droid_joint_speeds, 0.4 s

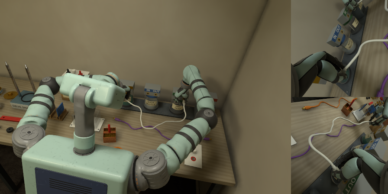R joints 104 65 -69 62 141 -115 -38, 646 -333 147, 11 -45 -89, -9 88 -46, 9, tips 11 25 105, 21 46 106, 6 48 106. L joints 107 46 -69 100 87 -85 73, 602 3 140, 11 8 -99, -85 52 -5, 10, tips 12 -26 105, 20 -47 106, 5 -49 106. Torso joints 113. Base. Camera -234 -238 850, 77 11 -62, 20 -98 7

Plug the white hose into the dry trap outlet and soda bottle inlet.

[0.00, 0.00, 0.00, 0.00, 0.00, 0.00, 0.00, 1.00, 0.000, 0.000, 0.000, 0.000, 0.000, 0.000, 0.000, 0.000, 0.000, 0.03, 0.01, 0.01, -0.01, 0.04, -0.02, 0.00, 1.00, 0.000, 0.000, 0.000, 0.000, 0.000, 0.000, 0.000, 0.000, 0.000, 0.000, 0.000, 0.000, 0.000]
